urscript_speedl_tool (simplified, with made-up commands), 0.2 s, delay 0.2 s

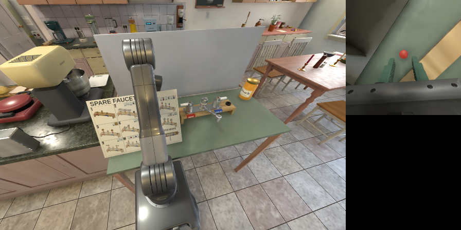R -148 607 646, -18 95 -24, -80 0 59, 35. Base. Head -14 46. Camera 662, 0 72 70, 100 0 0

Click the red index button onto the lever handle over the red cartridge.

speedl(in_tool([0.002, 0.000, 0.051, 0.01, 0.00, 0.00]), a=5)
rq_move(175)
set_base([0.000, 0.000, 0.00])
set_head([0.00, 0.00])
